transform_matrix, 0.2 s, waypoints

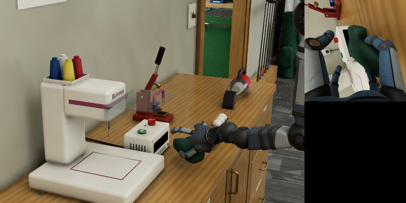R 461 20 108, 88 -10 -47, -25 74 -63, 107, tips 0 -74 147, 49 -6 149, -5 49 149, -74 0 147. Base. Camera -768 1136 807, 75 -58 -31, -61 -80 1
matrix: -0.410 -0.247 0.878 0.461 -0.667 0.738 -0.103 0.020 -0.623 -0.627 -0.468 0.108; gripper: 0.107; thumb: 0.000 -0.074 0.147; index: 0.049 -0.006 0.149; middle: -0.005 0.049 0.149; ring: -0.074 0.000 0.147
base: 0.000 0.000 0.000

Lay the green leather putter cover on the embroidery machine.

matrix: -0.377 -0.284 0.882 0.455 -0.686 0.725 -0.060 0.041 -0.622 -0.627 -0.468 0.142; gripper: 0.092; index: 0.033 0.005 0.147; middle: 0.006 0.033 0.146
